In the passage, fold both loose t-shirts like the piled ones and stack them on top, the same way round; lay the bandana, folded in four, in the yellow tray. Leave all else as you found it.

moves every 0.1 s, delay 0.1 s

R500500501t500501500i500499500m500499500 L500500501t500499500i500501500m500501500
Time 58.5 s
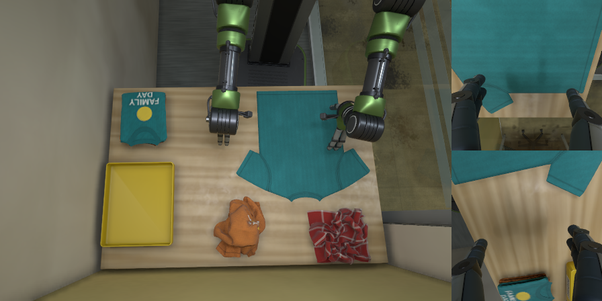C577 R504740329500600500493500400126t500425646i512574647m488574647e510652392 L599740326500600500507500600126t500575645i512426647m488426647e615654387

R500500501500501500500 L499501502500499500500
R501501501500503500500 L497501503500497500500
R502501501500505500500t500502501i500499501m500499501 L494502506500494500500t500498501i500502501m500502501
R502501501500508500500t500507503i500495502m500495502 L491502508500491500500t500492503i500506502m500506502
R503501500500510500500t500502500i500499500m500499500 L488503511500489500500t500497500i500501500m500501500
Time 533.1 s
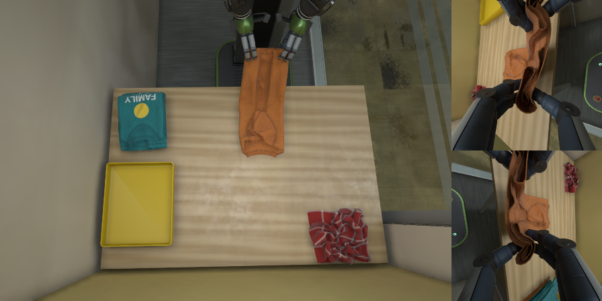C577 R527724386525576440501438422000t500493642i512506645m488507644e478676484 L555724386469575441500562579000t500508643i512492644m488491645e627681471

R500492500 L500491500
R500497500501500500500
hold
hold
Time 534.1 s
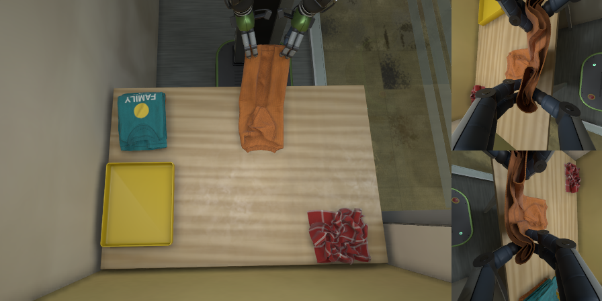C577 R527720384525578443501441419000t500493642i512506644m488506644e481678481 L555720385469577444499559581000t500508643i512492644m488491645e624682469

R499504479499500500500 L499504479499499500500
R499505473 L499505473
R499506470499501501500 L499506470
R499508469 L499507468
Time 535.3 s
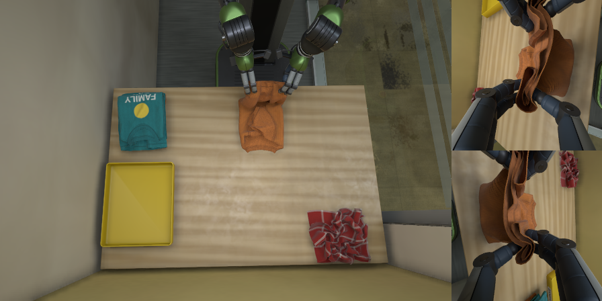C577 R526728354525579444501442419000t500493642i512506644m488506644e493686456 L555728354470577443498559581000t500508643i512492644m488491645e608687450

R499516471505500500500 L500517471505500500500
R499518472506500500500 L500518472507500500500
R500519473508500500500 L499519473508500500500
R500521474509500500500 L499520474509500500500
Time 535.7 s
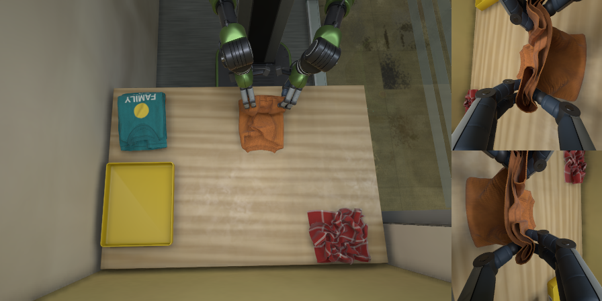C577 R526735342525583450501448415000t500493642i512506644m488506644e496687440 L555735343470581450498552586000t500508643i512492644m488491645e602686436

R500521475510500500500 L499522475509500500500
R499523477510500500500 L500524477510500500500
R499525478510500500500 L500525478510500500500
R499527480509500500500 L499526480510500500500
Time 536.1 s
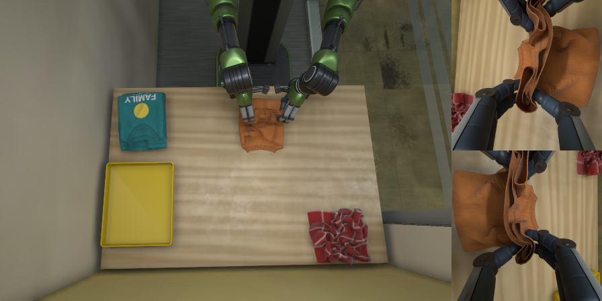C577 R526742335525588459501458409000t500493642i512506644m488506644e498686428 L554743335470586459498542591000t500508643i512492644m488492645e599685425

R499527482509500500500 L499526481509500500500
R499525485508500501500 L500525485508500500500
R499522487507500501500 L500523488507500500500
R500518491506500500500 L500518491506500500500
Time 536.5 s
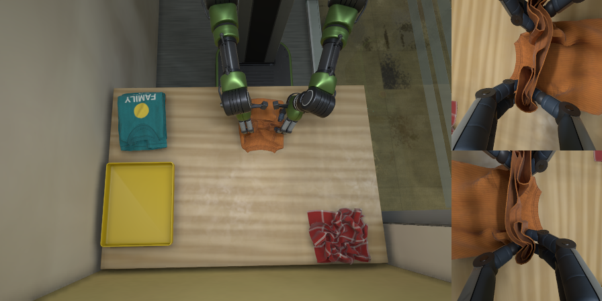C577 R525753327524592470502469405000t500493642i512506644m488506644e500681412 L554753328469590470498531595000t500508643i512492644m488492645e595679409

R500513495504500500500 L500513494
R500508498 L500507497502500499500
L500504500
hold
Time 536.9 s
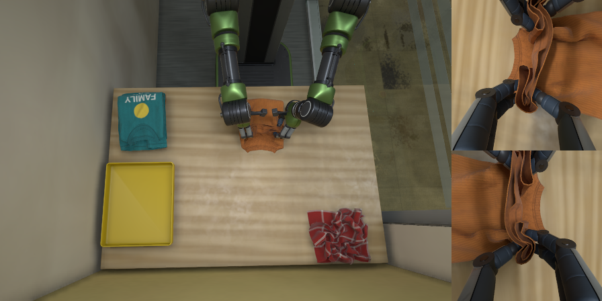C577 R525756326524593474502473404000t500493642i512506644m488506644e501679407 L554756326470592474498527596000t500508643i512492644m488492645e594676404

R500500501
hold
hold
R500502499501500500500 L500501500
R500503498 L500503499501500501500
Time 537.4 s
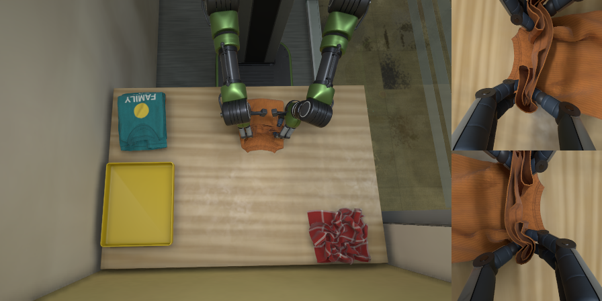C577 R525756326524593474502473404000t500493642i512506644m488506644e501679407 L554757326470592474499527596000t500508643i512492644m488492645e594676403

R501505497502500500500 L501505498
R501507496502500500500 L501506497502500501500
R501508495502500500500 L501508495502500500500
R500509494502500500500 L500509494502500500500
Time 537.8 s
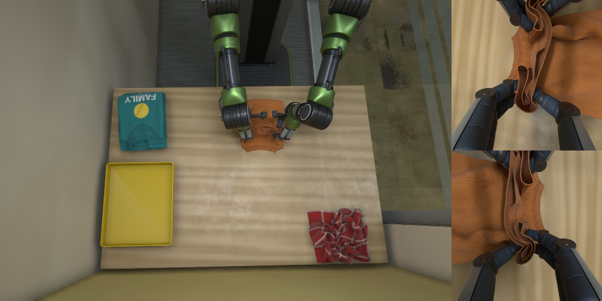C577 R526758324524594476502475403000t500493642i512506644m488506644e501678404 L554758325469592475498525597000t500508643i512492644m488492645e594675401

R500509495502500500500 L500510495502500500500
R500508496 L500508496502500500500
R500507497501500500500 L500506498
R500505499 L500505499
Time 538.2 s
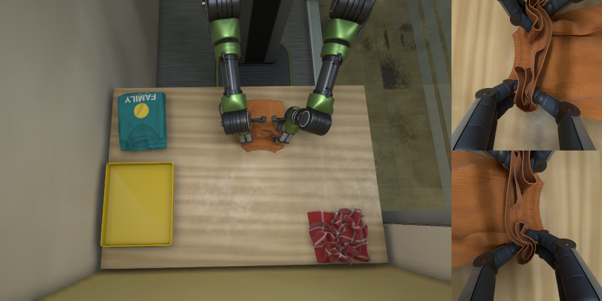C577 R526761322524594478502477403000t500493642i512506644m488506644e502675398 L554761323469593478498523597000t500508643i512492644m488492645e592671395

R500503500
hold
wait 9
Rt500513493i500489495m500490495 L501501500t500485493i500511496m500512495
R500501500t500510496i500492497m500493497 Lt500488494i500509497m500510496
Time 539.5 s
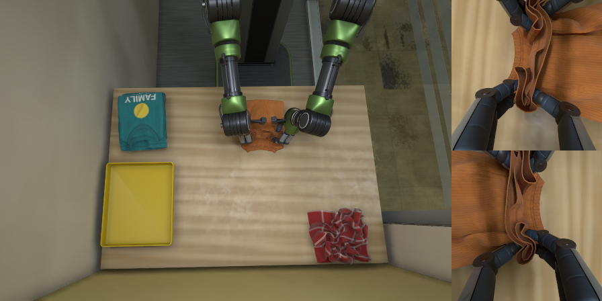C577 R525762322524595479502477403000t500493642i512506644m488506644e502674397 L554762323469593478498523597000t500508643i512492644m488492645e592670393

Rt500508497i500493498m500494498 L501500499t500489495i500508497m500509496
R500500499t500505499i500496499m500497499 Lt500493497i500505498m500506498
R500499499t500497501i500504500m500504501 L501499499t500502500i500497500m500498500
R500499498t500491503i500509502m500509502 L501499498t500508502i500492502m500493502
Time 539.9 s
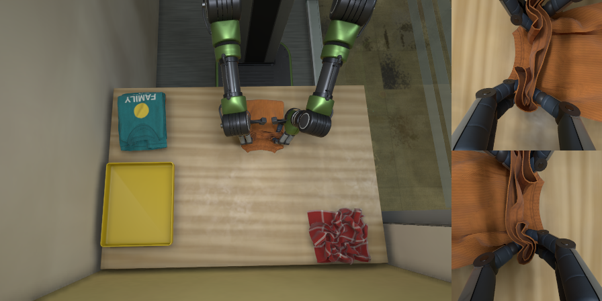C577 R525762322524595479502477403000t500492643i512506645m488507645e502674396 L554762322469593478498523597000t500509643i512492645m488492645e592670393

R500499498499500500500 L501499498499500500500t500509503i500492502m500492502
R500499498t500489502i500510501m500510501 L501499497t500511502i500491501m500491501
R500499498t500495500i500505500m500505500 L501499498t500506500i500495500m500495500
R500499498499500499500t500494500i500507500m500506500 L500498497499500500500t500506500i500494500m500494500
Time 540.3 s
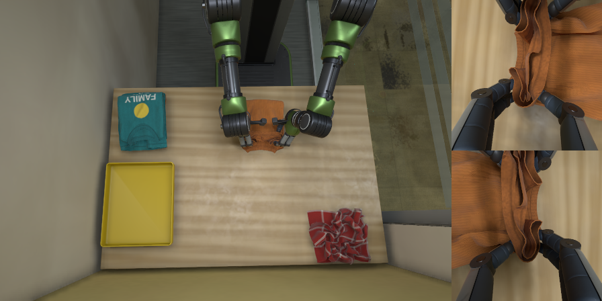C577 R525762321524594478502477403015t500483646i512515647m488516647e502673396 L555762321469592477498523597016t500517646i512484647m488484647e592670393

R500498497t500497500i500504500 L500498497498500500500t500503500
R500497496498500500500t500494500i500506500m500506500 L500497496t500505500i500495500m500494500
R501496495497500500500t500496500m500504500 L500497496498500500500i500496500
R501496495497500500500t500494500i500505500m500505500 L500496494497500500500t500505500i500495500m500495500
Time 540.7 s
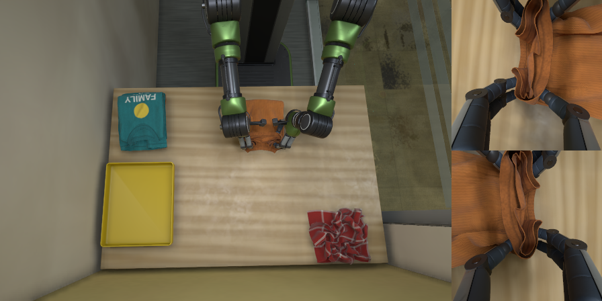C577 R525761319525594476501475403029t500476645i512522647m488523646e502673396 L555761320469592476498525597030t500524645i512477646m488477647e592669392

R500496494497500500500 L500496493496500500500i500496500m500496500
R500496491496500500500t500495500i500505500m500505500 L500496491496500500500t500504500i500496500m500496500
R500495489495500500500 L500495490496500500500t500504500i500496500m500496500
R500495488495500500500t500497500i500504500m500504500 L500495488495500500500t500504500i500496500
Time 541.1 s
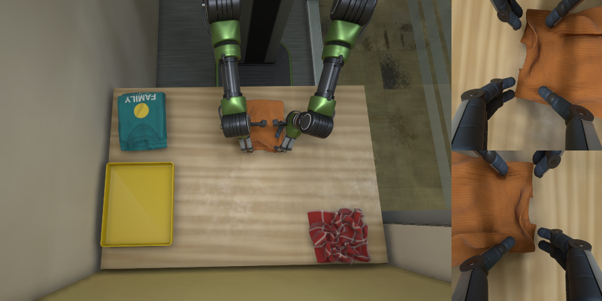C577 R526759316525593472501471404039t500471646i512527647m488527647e502673395 L555759317469591472498529596039t500529645i512472647m488472647e592669392

R500496489495500500500t500497500i500504500m500504500 L500496489495500500500t500503500i500497500m500497500
R500497490495500500500 L501496489495500500500t500502500i500498500
R500497491496500500500t500498500 L501497491496500500500i500498500m500498500
R500498493497500500500 L500498493497500500500t500501500i500499500
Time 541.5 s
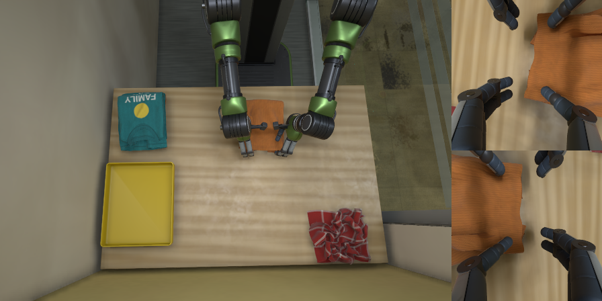C577 R526758312525591467501466406046t500468646i512531647m488531647e502673395 L555758313469589467498534594046t500532645i512469647m488469647e592669392

R500499495498500500500 L500499495497500500500
R500500497498501500500
hold
hold
